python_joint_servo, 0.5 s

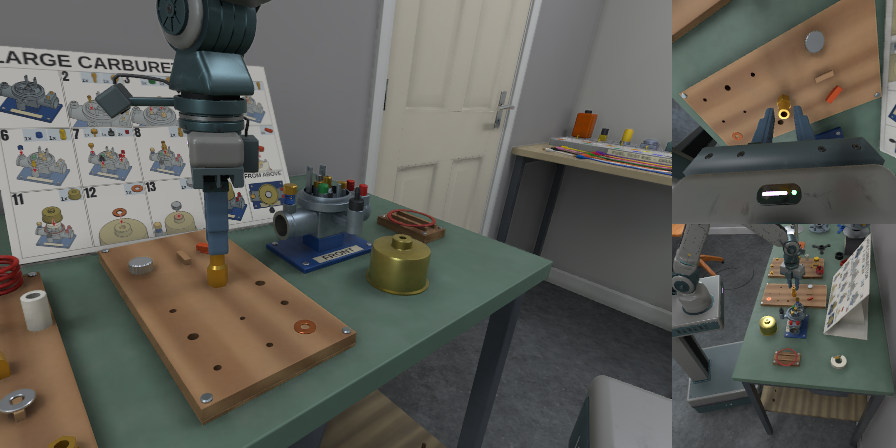R joints 10 28 5 105 -3 47 -55, 553 -50 60, 0 0 -100, 79 -62 0, 27. Torso joints 484. Camera 236 237 243, 46 -81 -36, -85 -52 7
arm.servo_j([0.169, 0.496, 0.088, 1.827, -0.061, 0.822, -0.956])
arm.gripper.move(0.027)
torso.move(0.484)

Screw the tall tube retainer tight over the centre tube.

arm.servo_j([0.169, 0.510, 0.088, 1.833, -0.063, 0.802, -0.958])
